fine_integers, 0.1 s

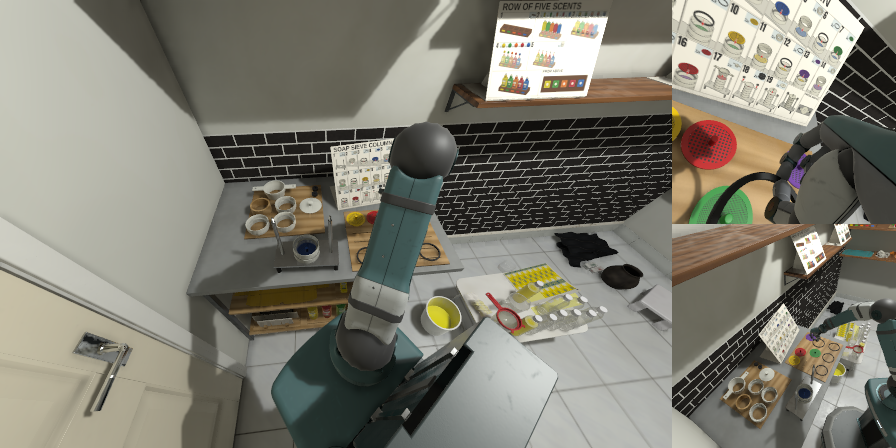R 340 -486 942, -5 8 -100, 48 -87 -9, 0, tips 18 38 105, 21 52 107, 6 44 63. Base. Head -39 49. Camera 0 123 1598, 51 -42 -75, -63 -77 0
33960,-48571,94203,-29574,-7528,376,0,1794,3756,10520,2107,5207,10747,627,4400,6331,0,0,0,-6878,8493

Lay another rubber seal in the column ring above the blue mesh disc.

36968,-44572,96396,-29147,-8655,399,0,1902,4435,10197,2080,4525,10328,624,4402,6322,-6,1,0,-6873,8494
